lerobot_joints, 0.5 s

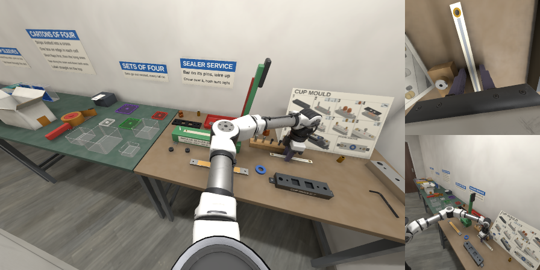R joints -15 94 91 76 -95 -89 27, 798 -246 814, -1 -2 -100, -100 -3 1, 32. Torso joints 534. Base. Camera 251 25 1334, 72 22 -65, 29 -96 0
{"j1.pos": -14.6, "j2.pos": 93.7, "j3.pos": 91.3, "j4.pos": 75.8, "j5.pos": -95.1, "j6.pos": -89.1, "j7.pos": 27.0, "grip.pos": 29, "t1.pos": 534.1, "forward.pos": 0.0, "left.pos": 0.0, "turn_left.pos": 0.0}

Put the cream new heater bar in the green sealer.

{"j1.pos": -14.6, "j2.pos": 93.6, "j3.pos": 91.3, "j4.pos": 75.9, "j5.pos": -95.0, "j6.pos": -89.0, "j7.pos": 26.9, "grip.pos": 3, "t1.pos": 534.2, "forward.pos": 0.2, "left.pos": 0.0, "turn_left.pos": 0.0}
